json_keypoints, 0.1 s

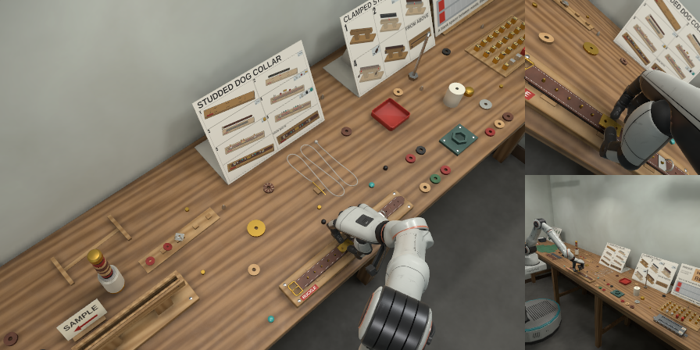R 387 -463 35, 5 0 -100, 100 1 5, 6, tips 24 45 155, 25 83 157, 9 63 95, -15 59 85, -31 57 77. Base. Camera 113 120 1361, 39 -36 -85, -68 -73 0
{"arm": {"points": [381.0, -462.5, 154.6, 373.8, -462.7, 34.1, 400.1, -462.4, 35.4], "thumb": [24.1, 45.3, 155.1], "index": [25.3, 83.1, 157.2], "middle": [9.2, 62.8, 95.5], "ring": [-14.5, 59.1, 85.2], "little": [-30.8, 57.0, 77.1]}, "base": [0.0, 0.0, 0.000]}

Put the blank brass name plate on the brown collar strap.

{"arm": {"points": [381.2, -463.3, 150.7, 377.2, -463.6, 30.4, 397.2, -463.4, 31.4], "thumb": [23.8, 49.6, 153.6], "index": [25.8, 77.4, 154.4], "ring": [-14.8, 59.4, 85.0], "little": [-30.2, 56.9, 77.0]}, "base": [-0.2, 0.0, 0.000]}
